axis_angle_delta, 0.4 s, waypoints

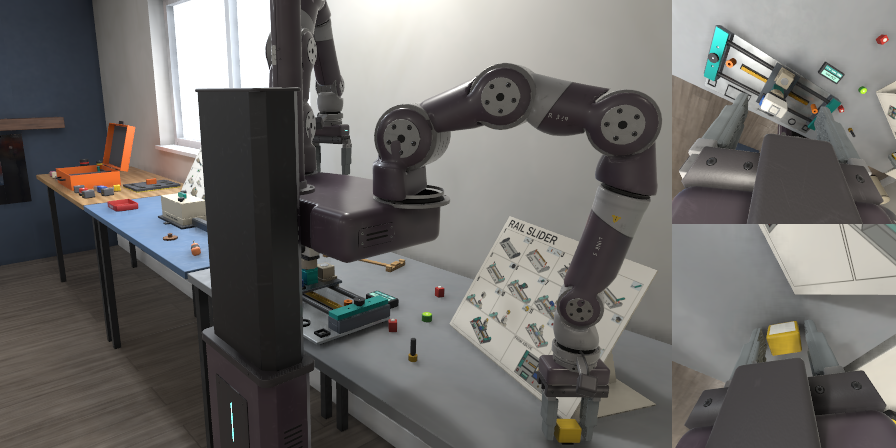R 177 -441 23, 0 0 -100, 76 -65 0, 50. L 303 350 351, 0 0 -100, 34 -94 0, 85. Base. Camera -589 -815 567, 60 76 -24, 79 -62 -1

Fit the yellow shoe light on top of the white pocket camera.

right position: 0.0 0.0 -0.1; rotation: -0.36 0.14 -0.92 0.8; gripper: 0.0
left position: 0.0 0.0 0.0; rotation: 0.27 0.03 0.96 0.1
base: 0.0 0.0 0.0
